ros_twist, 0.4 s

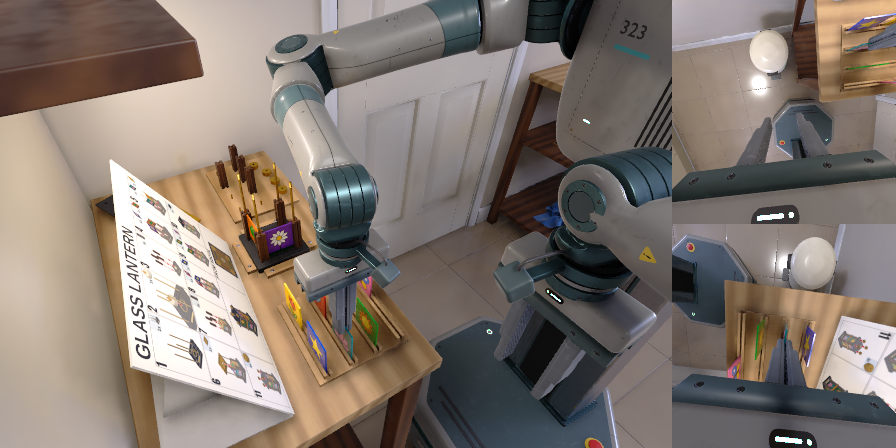R 541 -77 76, 0 0 -100, 100 4 0, 2. L 407 141 178, 0 0 -100, 6 -100 0, 46. Base. Camera 719 265 630, -33 -67 -66, -90 45 -1

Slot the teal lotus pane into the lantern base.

right_twist: {linear: {x: -0.001, y: -0.001, z: 0.113}, angular: {x: 0.00, y: 0.00, z: 0.00}}
right_gripper: {position: 0.000}
left_twist: {linear: {x: 0.000, y: 0.000, z: 0.000}, angular: {x: 0.00, y: 0.00, z: 0.00}}
left_gripper: {position: 0.046}
cmd_vel: {linear: {x: 0.000, y: 0.000}, angular: {z: 0.000}}
